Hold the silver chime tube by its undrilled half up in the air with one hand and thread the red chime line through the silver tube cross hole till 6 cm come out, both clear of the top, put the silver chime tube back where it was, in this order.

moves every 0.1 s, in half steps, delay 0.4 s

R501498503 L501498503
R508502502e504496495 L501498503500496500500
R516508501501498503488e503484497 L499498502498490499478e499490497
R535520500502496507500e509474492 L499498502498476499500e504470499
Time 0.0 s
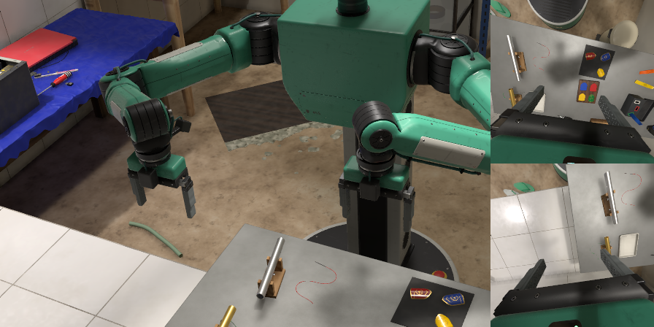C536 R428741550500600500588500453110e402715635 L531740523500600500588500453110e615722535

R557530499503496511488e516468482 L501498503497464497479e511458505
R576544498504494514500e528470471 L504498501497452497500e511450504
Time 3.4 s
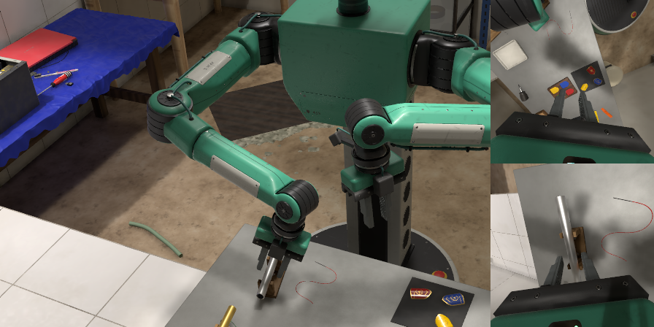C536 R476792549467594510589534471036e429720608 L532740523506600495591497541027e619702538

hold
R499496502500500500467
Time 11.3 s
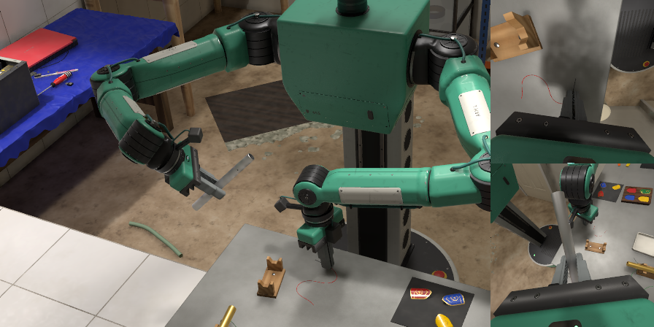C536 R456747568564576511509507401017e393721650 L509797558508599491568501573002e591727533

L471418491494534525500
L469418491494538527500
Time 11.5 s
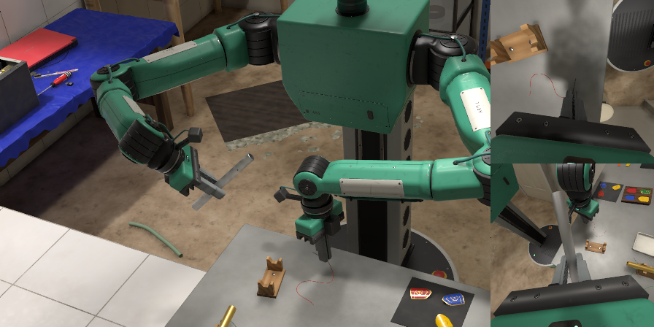C536 R456747568564576511509507401017e393721650 L508792558505600491570503571002e592725533

L465418491491540531500
L463416491486538531500e526474504
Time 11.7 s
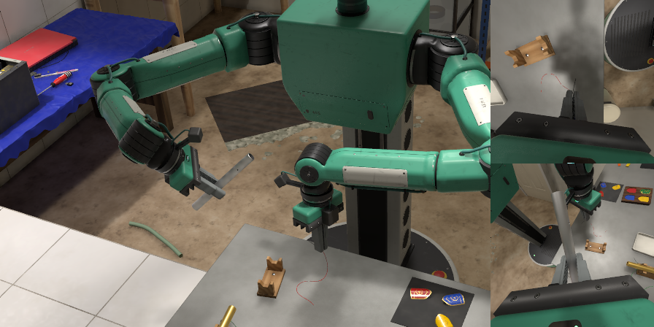C536 R456747568564576511509507401017e393721650 L505783557497600491576508564002e594721533

L457416489484536531500
L451414489482536530500
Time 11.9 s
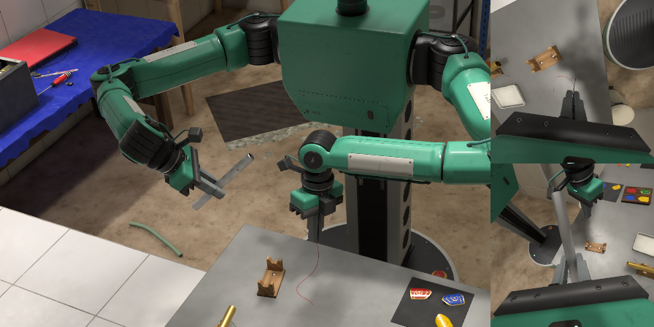C536 R456747569564576511509507401017e393721650 L502774556486599490583517554002e597718533

L445414487482534532500
L443414487479532533500
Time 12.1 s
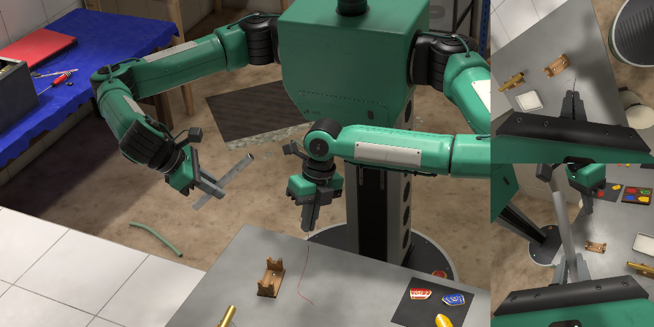C536 R456747568564576511509507401017e393721650 L498766555474596489587528540002e600716533

L441412486477530533500
L441414488475528532500
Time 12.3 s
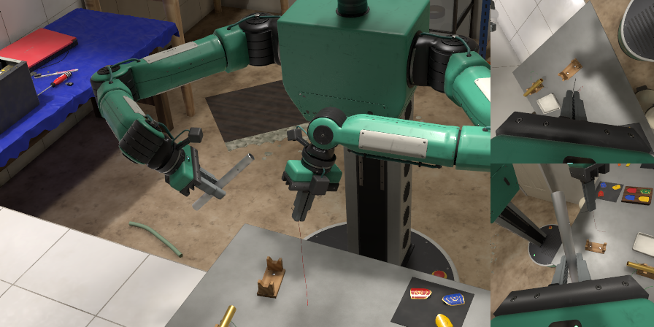C536 R456747569564576511509507401017e393721650 L493757554462592488588540527002e602713533

L442420491476526530500
L445434496477522526500e482496499
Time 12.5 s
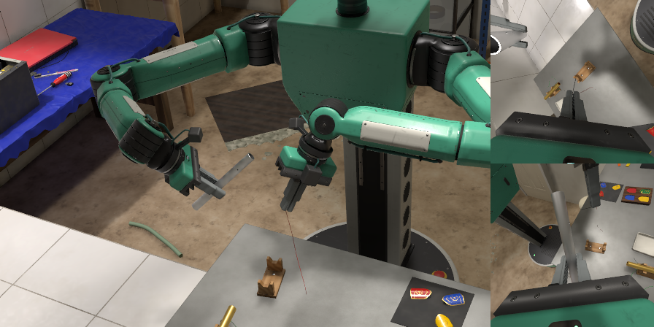C536 R456747568564576511509507401017e393721650 L485746552447584487583555509002e603711534

L453458502481516521500e482496499
L461480511487510515500e478506497
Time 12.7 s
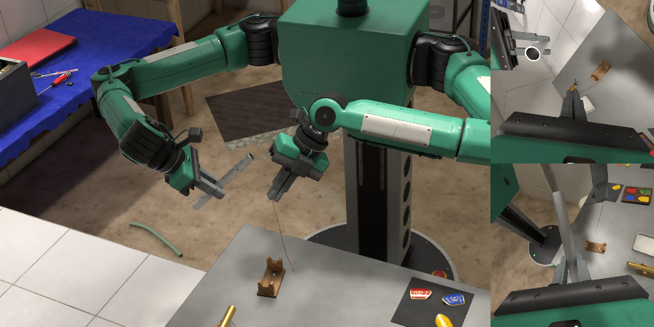C536 R456747568564576511509507401017e393721650 L479736550436576486577564496002e602711533

L470502516493504508500
L476514516
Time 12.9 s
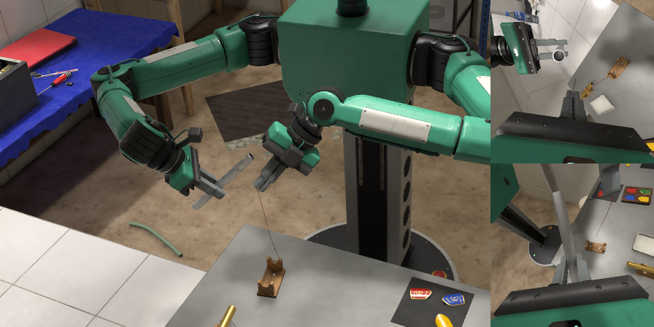C536 R456747568564576511509507401017e393721650 L473729549428568486569570484002e600710533

L485516514
L493510510
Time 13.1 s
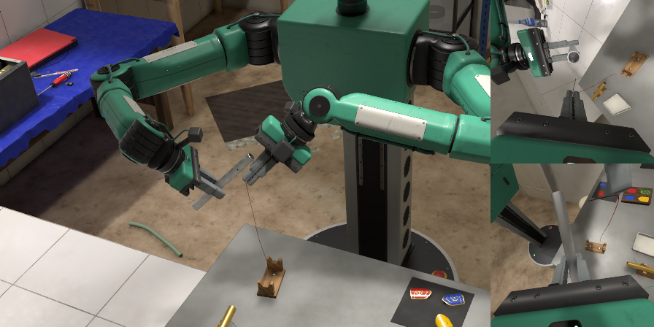C536 R456747569564576511509507401017e393721650 L468727550424563486564573477002e598710533

hold
hold
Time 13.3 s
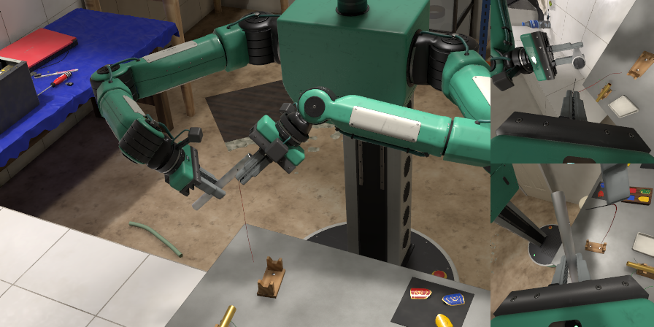C536 R456747568564576511509507401017e393721650 L466728552423562485563574476002e597711533

hold
hold
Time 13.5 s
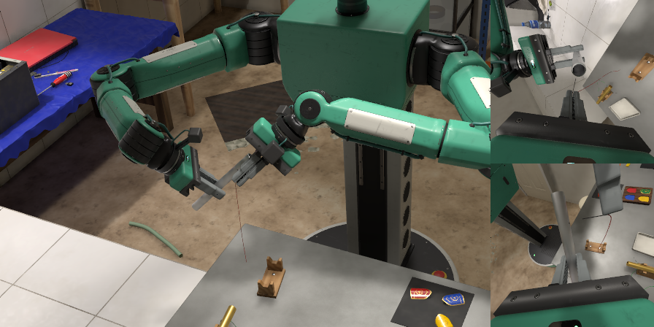C536 R456747568564576511509507401017e393721650 L465730553423562485563574477002e594712533

hold
hold
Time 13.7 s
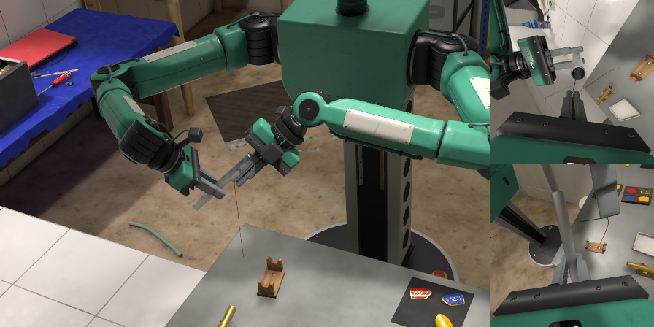C536 R456747569564576511509507401017e393721650 L464730553423562485563574477002e594712533

hold
hold
